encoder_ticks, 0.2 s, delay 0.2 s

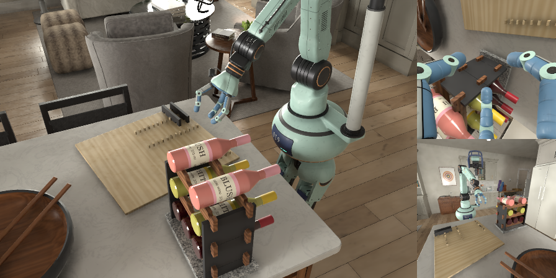R joints -15 -3 125 -21 17 -125, 486 101 260, 62 7 -78, -73 41 -54, 61, tips 0 -39 147, 34 19 147, -34 19 147. Torso joints 320. Base. Camera 928 1061 954, -33 -73 -60, -90 43 -2
1881,2014,3465,1809,2245,630,61,0,-39,147,34,19,147,-34,19,147,320,0,0,2048

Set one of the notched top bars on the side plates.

1964,2017,3477,2004,2249,585,62,0,-39,147,34,19,147,-33,19,147,320,0,0,2048
